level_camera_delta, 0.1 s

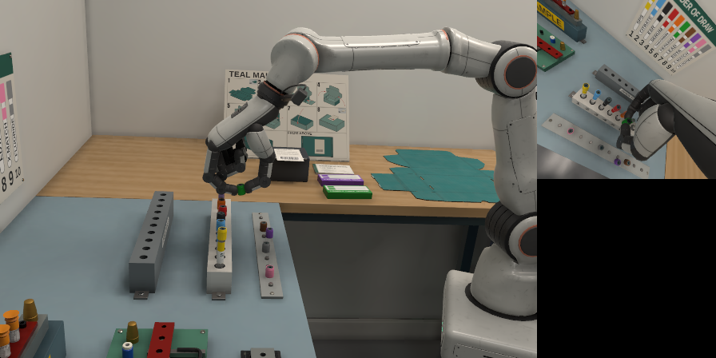R -32 379 985, 14 99 2, -99 14 -7, 1, tips 25 49 154, 26 81 157, 9 63 90, -14 59 80, -31 59 73. Camera 514, 2 33 94, 100 -6 0

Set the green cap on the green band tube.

R468504530501500490499t501506498i501494497m500502499r500501499l501500500
